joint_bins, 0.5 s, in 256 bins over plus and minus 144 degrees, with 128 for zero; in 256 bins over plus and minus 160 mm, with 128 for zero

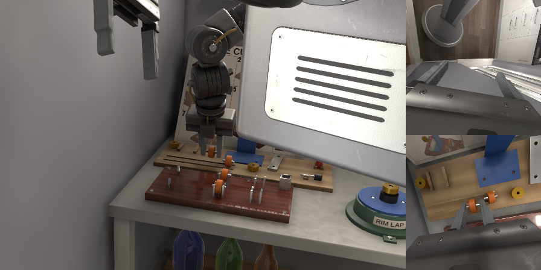R joints 82 32 -124 83 -61 -20 30, 548 -380 913, 14 -31 -94, -91 -41 0, 29. L joints 123 -13 -124 93 -69 59 -162, 393 45 1222, -42 34 -84, -19 88 45, 110. Torso joints 912. Camera -72 497 1358, 56 -75 -35, -79 -61 5

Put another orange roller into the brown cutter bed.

131 127 126 153 117 121 155 39 128 128 128 128 128 128 128 255 127
